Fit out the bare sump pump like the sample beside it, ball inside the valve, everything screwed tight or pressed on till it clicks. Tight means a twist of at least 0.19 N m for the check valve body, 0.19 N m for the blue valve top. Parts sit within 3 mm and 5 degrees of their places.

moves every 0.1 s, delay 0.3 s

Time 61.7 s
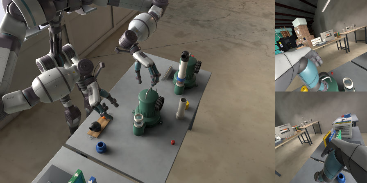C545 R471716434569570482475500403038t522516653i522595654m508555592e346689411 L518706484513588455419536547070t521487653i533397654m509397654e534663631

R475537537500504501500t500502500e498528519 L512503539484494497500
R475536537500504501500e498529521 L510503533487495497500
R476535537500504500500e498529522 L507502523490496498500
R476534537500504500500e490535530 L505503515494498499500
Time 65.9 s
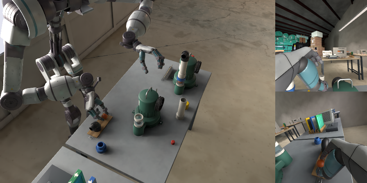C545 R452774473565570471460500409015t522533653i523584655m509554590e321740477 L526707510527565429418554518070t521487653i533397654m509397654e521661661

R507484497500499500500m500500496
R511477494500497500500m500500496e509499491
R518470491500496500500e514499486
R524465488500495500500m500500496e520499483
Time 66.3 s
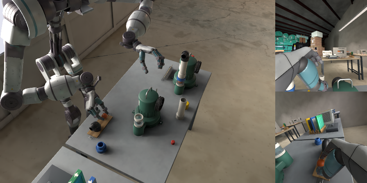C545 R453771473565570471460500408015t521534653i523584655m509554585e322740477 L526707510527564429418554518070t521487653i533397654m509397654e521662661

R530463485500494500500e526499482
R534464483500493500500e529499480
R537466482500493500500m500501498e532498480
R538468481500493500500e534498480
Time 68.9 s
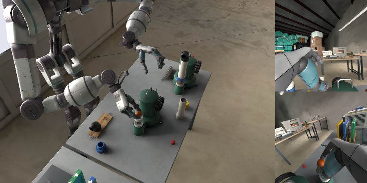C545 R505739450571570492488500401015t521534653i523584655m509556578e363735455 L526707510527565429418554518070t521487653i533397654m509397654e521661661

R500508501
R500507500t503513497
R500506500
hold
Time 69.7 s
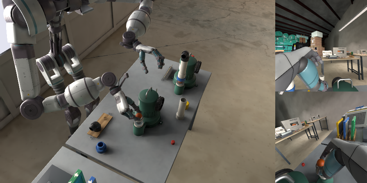C545 R505744450571570492488500401016t523534653i523584655m509556578e362736456 L526707510527565429418554518069t521487653i533397654m509397654e521661661

Rt500503499i500497499
Rt500499500i500501500 Lm500501500
hold
Rt500499500i500501500
Ri500501500
Rt500497500i499503500
Rt500493500i499506500m500499504
Rt499494500i499505500m500500507
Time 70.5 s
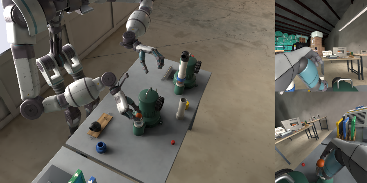C545 R505744450571570492488500401019t522532653i523586655m509556578e362736456 L526707510527565429418554518066t521485653i533398654m509399654e521661661

Ri500502500m500500507
Rm500500508
Ri500499500m500500507
Rm500499506
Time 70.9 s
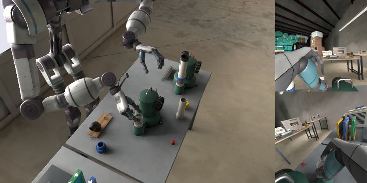C545 R505744450571570492488500401027t522526653i522591655m509555585e362736456 L526707510527565429418554518066t521485653i533398654m509399654e521661661

Rm500500503
Rm500500502
hold
hold
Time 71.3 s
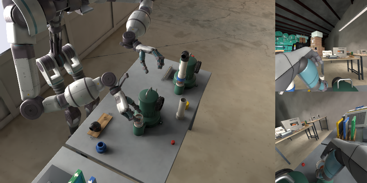C545 R505744450571570492488500401027t522525653i522591655m509554593e362736456 L526707510527565429418554518066t521485653i533398654m509399654e521661661

hold
Rt500498500i500502500
R498497500t500495500i500505500e498498495
R495493501t500494500
R491488501t500496500
R487484501 L499500499
R486481501 L497500496501501500500
R486481502e493496494 L493500490502502500500
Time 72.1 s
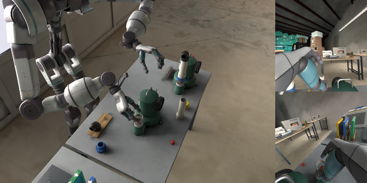C545 R504742451571570492488500401034t521521653i522595655m509555593e361735455 L526707510527565429418554518066t521485653i533398654m509399654e521661661

R489486502e495496494 L486501482505505500500
R492490500 L480503474507507499500
R494494496 L473506465509509499500
R493493491 L469508459510511498500e516517456
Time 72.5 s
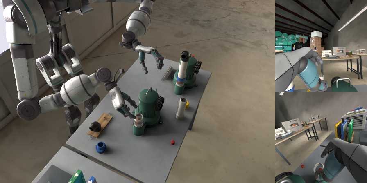C545 R498734451571570492488500401035t521520653i522596655m509555593e358734453 L524707507526566429418554521066t521485653i533398654m509399654e523663657

R488490483500501499500 L466510456512512498500e517515449
R482485476500503499500 L466512456512512498500e516513446
R476480468500504499500 L465514456512512499500e514512444
R472478464500504499500 L466517457512512499500e512510443
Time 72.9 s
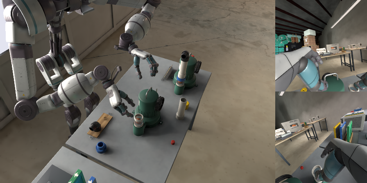C545 R495731449571570492488500401035t521520653i522596655m509555593e356733451 L513710493518574435424552538066t521485653i533398654m509399654e529670641

R469476460499504499500 L466517458512512499500e510507441
R469476459500504499500 L467518458512512499500e507504440
R469476459500504499500 L467520457512512498500e505503439
R469475459500504499500 L467520457511512498500e502501438
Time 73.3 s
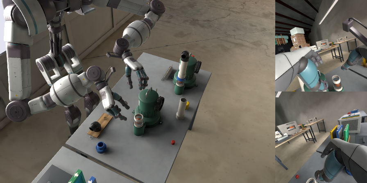C545 R485723436571569488483500401035t521520653i522596655m509555593e346727443 L499717475510584447433545559066t521485653i533398654m509399654e534674617

R469475460499504500500 L467523458512512499500e499500439
R469475460499504499500 L468522459512512499500e496498439
R469475460500504499500 L468524459512512499500e494496439
R469476460500504499500 L468526460511512499500e491496439
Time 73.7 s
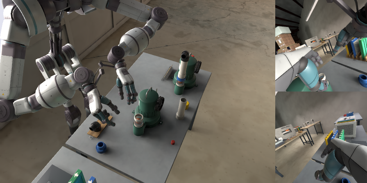C545 R473713419571568484478500403035t521520653i522596655m509555593e334718435 L485726458504592460445535576066t521485653i533399654m509398654e536675592

R469474460499504499500 L468526459511512498500e487495440
R469476460499504499500 L469527460511512498500e483495441
R469475460500504499500 L470528461511512498500e480495443
R469476460500505499500 L471530464511511499500e478497446
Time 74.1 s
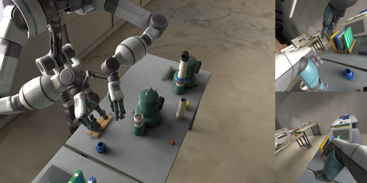C545 R461703402571567479472500404035t521520653i522596655m509555593e321707429 L472736442500597476460522589066t521485653i533399654m509398654e532674567

R469475460500505499500 L474527468510510499500e478497453
R469475459500504499500 L479523474508508499500e480498461
R469475460499504499500 L486516482505506500500e485499474
R470476462499504500500 L492510490503503500500
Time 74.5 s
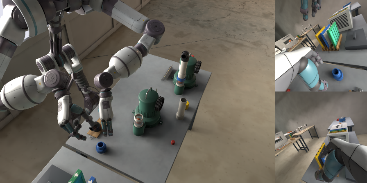C545 R448693386571566475466500406035t521520653i522596655m509555593e309695425 L460748427500600492475507597066t521485653i533399654m509398654e524672544

R474478467499504500500 L497504495
R478482472500503500500 L499503498500501500500
R485488480500503499500
R490491486e493492500 L500500500500500500500
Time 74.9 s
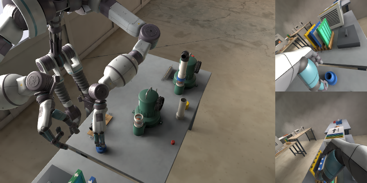C545 R436682369570565471462500408035t521520653i522596655m509555593e300684424 L455754421500600500482500598066t521485653i533399654m509398654e519671536

R496497494
hold
R500500500
hold
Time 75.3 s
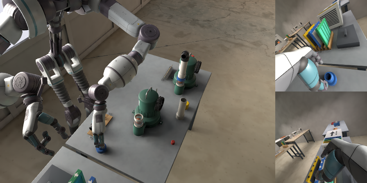C545 R430678361570564469459501409035t521520653i522596655m509555593e296680424 L455755420500600500483500599066t521485653i533399654m509398654e519672536

L500501500t500498500i500502500m500502500
L499506500t500495500i500505500m500505500
L499513500
L499524500t500499500i501500500m501500500
L499531500t500491499i500504500m500504499e493516500
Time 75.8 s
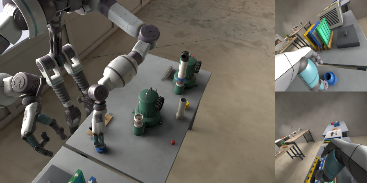C545 R430678361570564469459500409035t521520653i522596655m509555593e297680424 L455755420500600500483500599065t521484653i533399654m509399654e519672536

L499533501t500499500i500501500m500501500e492516500
L500528500t500496500i500503500m500502500e493514501
L500519500t500502500
L500511500
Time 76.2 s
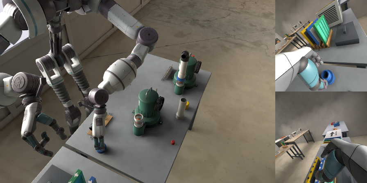C545 R430678361570564469459500409035t521520653i522596655m509555593e297680424 L454765420500600500483500599054t521478653i534404654m509404654e516678536

L499505500t500502500
hold
L500500500
hold
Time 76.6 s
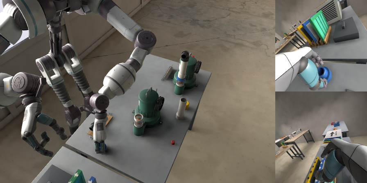C545 R430678361570564469459500409035t521520653i522596655m509555593e297680424 L454772420500600500483500599053t521478653i534405654m509404654e514682536

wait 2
Lt500497500i500503500m500503500
Lt500493500i500506500m500506500
Lt500490500i500509500m500509500
Lt500489500i500511500m500511500
Lt500490500i500511500m500511500
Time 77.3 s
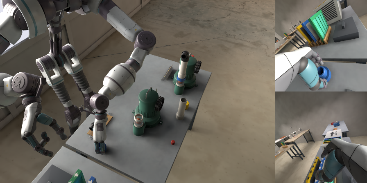C545 R430678361570564469459500409035t521520653i522596655m509555593e297680424 L454772420500600500483500599051t521478653i534407654m509406654e514682536

Lt500499500i500501500m500501500
Lt501489497i499503499m500503498
Lt502478494i498507497m499507496
L500498500t502476493i498510497m499510496
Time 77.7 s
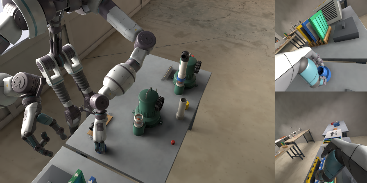C545 R430678361570564469459500409035t521520653i522596655m509555593e297680424 L454772420500600500483500599035t521471654i534416655m509415655e514682536

L501494500t502476493i499514497m499513496
L504488502500498500500
L508481505500495500500
L514473509500492500500e512488509
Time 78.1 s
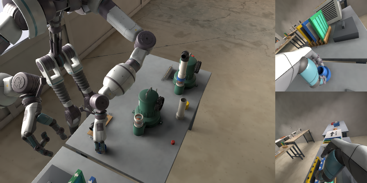C545 R430678361570564469459500409035t521520653i522596655m509555593e297680424 L454772421500600500483500599033t522468653i533415654m509414654e515681537

L521466512500488500500e516484512
L527462515500485500500e518483515
L532463518501484500500e518484518
L535463519501483500500e518484520
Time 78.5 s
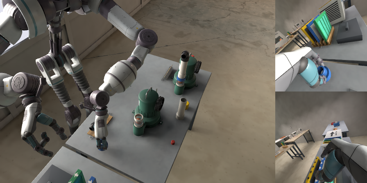C545 R430678361570564469459501409035t521520653i522596655m509555593e297680424 L458763423500600500475500597032t522468653i534416655m509415654e519677540

L538465520501482500500e517484521
L539468522501482500500e516485522
L541470523501482500500e515485523
L542472523501482500500e515486523
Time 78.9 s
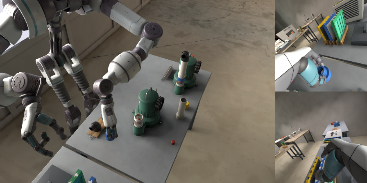C545 R430678361570564469459501409035t521520653i522596655m509555593e297680424 L471748430500600500453500589032t522468653i534416655m508415654e526671549

L543476524501482499500e514488524
L543483524501483499500e512491524
L541488522500484500500e510492523
L536495519501486500500
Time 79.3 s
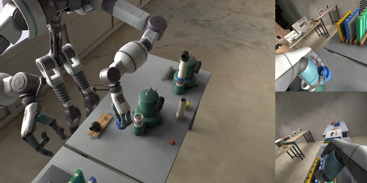C545 R430678361570564469459501409035t521520653i522596655m509555593e297680424 L488736440499600500433500574032t522468653i534416655m508415654e532666559

L527501516501489499500
L518503510501493499500
L509505505
L504503501500499500500
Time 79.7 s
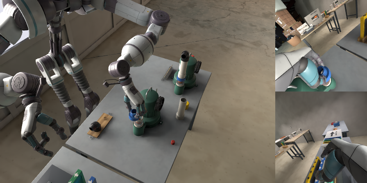C545 R430678361570564469459500409035t521520653i522596655m509555593e297680424 L503732449499600500419499558032t522468653i534416655m508415654e536664567

L501503500
hold
Lt501476493m500512496
hold
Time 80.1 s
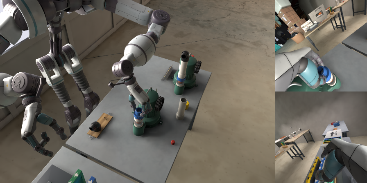C545 R430678361570564469459500409035t521520653i522596655m509555593e297680424 L507734451500600500416500555032t522468653i534416655m509415654e536665569

hold
L500501501
L499502501
L499504501499500500500
